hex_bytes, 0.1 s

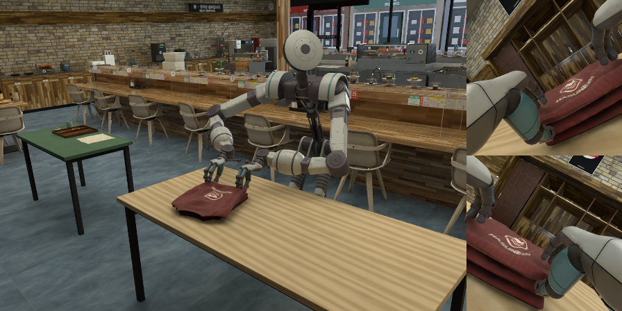R -156 832 2151, -30 79 -53, -40 -61 -69, 50, tips 21 23 153, 30 93 155, 6 94 155. L 20 835 2051, -30 80 -52, 41 61 68, 52, tips 21 -21 153, 30 -94 154, 6 -93 154. Base. Camera 909, -1 30 95, 100 4 0

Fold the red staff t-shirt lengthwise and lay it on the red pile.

8007FA7F48008008009428008008008008008008008008008008027F780080080093F800800800800800800800800800800800800
